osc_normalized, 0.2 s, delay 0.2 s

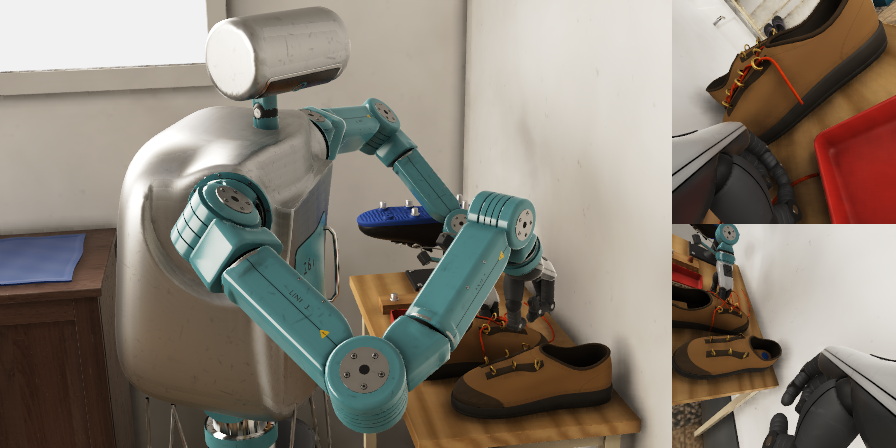R 477 -101 239, 0 0 -100, 51 86 0, 4, tips 18 33 107, 18 61 108, 6 43 74. L 386 367 -5, 0 -1 -100, -60 80 -1, 0, tips 18 -40 106, 19 -52 107, 7 -44 74. Base. Camera 469 -1337 817, -20 92 -32, 98 21 -2

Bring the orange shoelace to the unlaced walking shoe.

[0.027, 0.046, -0.032, -0.032, -0.026, 0.095, 0.90, 0.000, 0.000, 0.000, 0.000, 0.000, 0.000, 0.000, 0.000, 0.000, 0.005, -0.003, 0.048, 0.000, 0.000, 0.000, 0.99, 0.000, 0.000, 0.000, 0.000, 0.000, 0.000, 0.000, -0.001, -0.016, 0.000, 0.000, 0.000]
